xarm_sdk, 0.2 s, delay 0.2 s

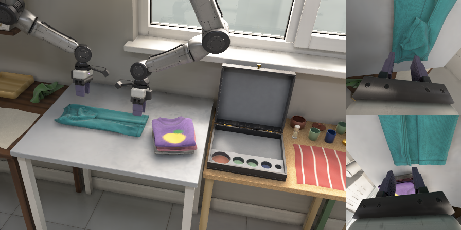R 110 -111 92, -27 0 -96, 96 -3 -27, 40. L 197 166 95, -26 1 -97, -97 3 26, 40. Base. Camera -1073 -414 895, 82 11 -56, 16 -99 4
right.set_servo_cartesian([110.5, -111.0, 91.6, -164.5, 0.1, 88.5])
right.set_gripper_position(360)
left.set_servo_cartesian([197.4, 165.8, 94.6, 165.1, -0.1, -91.9])
left.set_gripper_position(364)
base.move(0.0, 0.0, 0.0)

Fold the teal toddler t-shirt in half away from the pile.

right.set_servo_cartesian([94.4, -94.6, 94.9, -164.8, -4.4, 89.7])
left.set_servo_cartesian([197.2, 165.9, 94.5, 165.1, -0.1, -91.9])
base.move(0.0, -0.1, 0.0)
